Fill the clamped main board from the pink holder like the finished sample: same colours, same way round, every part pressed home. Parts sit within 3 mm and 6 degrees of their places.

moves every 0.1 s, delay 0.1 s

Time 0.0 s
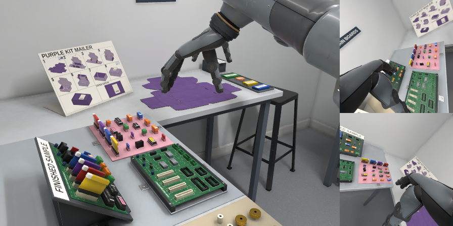C524 R531557496501600500403501523096t517487622i529606624m506607625r482607621e615543547 L510551407500600500597500477096t517513622i529394624m506393625r482393621e561523319

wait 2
Lr501511502
Lr504542495
Lr505563468
Lr504553450
Lr501526456
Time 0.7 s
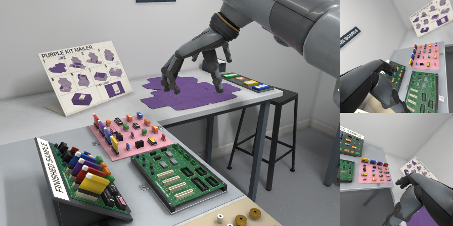C524 R531557496501600500403501523096t517487622i529606624m506607625r482607621e615543547 L510551407500600500597500477096t517513622i529394624m506393625r486435615e561523319

hold
Lr500501493
Lr500499494
L500499500t500494502i499506501m500506500
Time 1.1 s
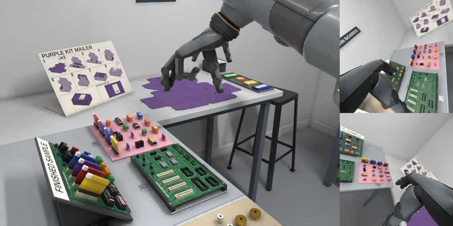C524 R531557496501600500403501523096t517487622i529606624m506607625r482607621e615543547 L510551407500600500597500477096t517513622i529394624m506393625r487461571e561523319

L500498500t500489502i499511501m500512500
L500497500t500488502i499511501m500512500
Lt500488500i499512500m500512500
Lt500490500i499512500m500512500
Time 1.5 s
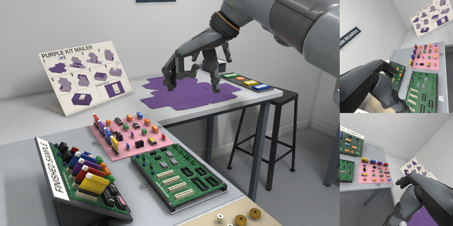C524 R531557496501600500403501523096t517487622i529606624m506607625r482607621e615543547 L509550407500600500597500477083t517503624i528404625m506403625r487460567e560523319

Lt500491500i499511500m500512500
Lt500489500i499511500m500512500
Lt500490500i499511500m500512500
Lt500491500i499512500m500512500
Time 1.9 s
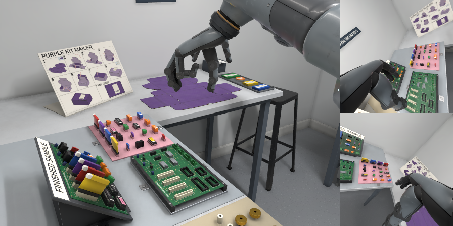C524 R531557496501600500403501523096t517487622i529606624m506607625r482607621e615543547 L509550407500600500597500477057t517491624i527418625m506418625r487460567e560523319

R500498500 L500498500t500491500i499512500m500512500
R500492500e500493500 L500493500t500491500m500511500e500493500
R500485500e500485500 L501485500t500490500i499506500m500505500e500485500
R501479500e500479500 L501479500t500499499e500479500
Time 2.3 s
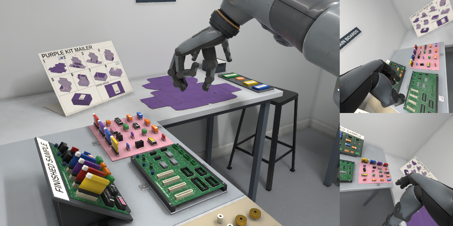C524 R531557496501600500403501523096t517487622i529606624m506607625r482607621e614542547 L509550407500600500597500477034t517482624i526431625m506431625r487460567e560522319

R501475500e499477500 L501474500t501487497i499509498m500507498r500500499e500477501
R501475500e499478500 L500476500t500497500i500501500m500502500r500500501e500479501
R500480500e499482500 L500481500t500497500r500500501e500483500
R499483500e500484500 L499483500t500497500i500501500m500501500r500501500e500484500
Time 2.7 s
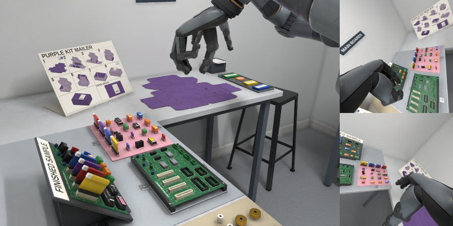C524 R532546496501600500403501523096t517487622i529606624m506607625r482607621e614533547 L510539407500600500597500477015t518470623i525439624m506438624r487460566e560512320

R499485500e500485500 L500485500t499499500i500499500m500499500r500500499e500485500
R500486500e501485500 L500486500e500485499
R501483500e500483500 L501483499e500483499
R501479499e500480500 L500479500r500500501e500479500
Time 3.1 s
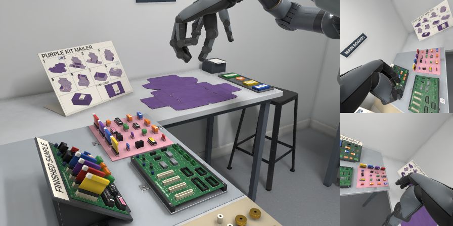C524 R531539496501600500403501523096t517487622i529606624m506607625r482607621e614526547 L510532407500600500597500477016t517470623i525437625m506437624r487460566e560506320

R500480499e500479500 L500480500e500479500
R500481500e501480500 L500480500e500480500
R500480500e501480500 L500480500e500480500
R500482500e501481500 L500483500e500480499
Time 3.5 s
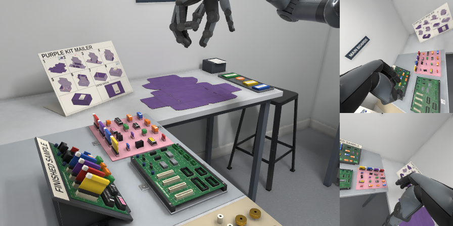C524 R531530496501600500403501523096t517487622i529606624m506607625r482607621e614517547 L510524407500600500597500477017t516470623i525436625m506436624r487460567e560497320

R500489500e502485500 L500489500e501484499
hold
hold
hold
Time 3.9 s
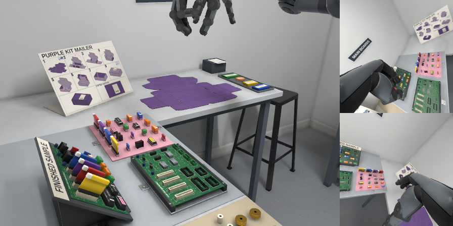C524 R531526496501600500403501522096t517487622i529606623m506607625r482607621e615511547 L510519407500600500597500477017t516470623i525436625m506436624r487460567e560491319

L500499500
hold
R501499500 B500500499
B500500494
